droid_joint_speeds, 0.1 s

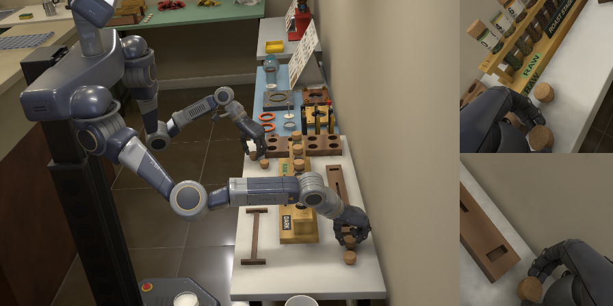R joints 25 63 -55 36 59 -50 -20, 713 -252 29, 0 0 -100, 94 33 0, 29, tips 15 24 125, 24 68 125, 7 67 126, -10 40 66, -22 39 60. L joints 81 17 -68 107 39 -82 -34, 435 246 29, 0 0 -100, -86 51 0, 29, tips 15 -23 125, 24 -66 126, 6 -68 125, -10 -40 66, -21 -39 60. Torso joints 592. Base. Camera 553 -1297 929, -11 86 -50, 99 7 -11

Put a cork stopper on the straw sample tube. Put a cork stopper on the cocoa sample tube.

[0.06, 0.01, -0.02, 0.16, -0.05, -0.09, 0.10, 0.86, 0.000, -0.044, -0.009, 0.000, -0.012, 0.000, 0.000, 0.036, -0.008, 0.000, 0.000, 0.000, 0.000, 0.000, 0.000, -0.06, 0.06, 0.04, 0.04, 0.03, -0.04, 0.09, 0.87, 0.000, 0.036, 0.001, 0.001, -0.027, 0.002, 0.010, -0.037, 0.001, 0.000, 0.000, 0.000, 0.000, 0.000, 0.000, 0.000, 0.000, 0.000, 0.00]
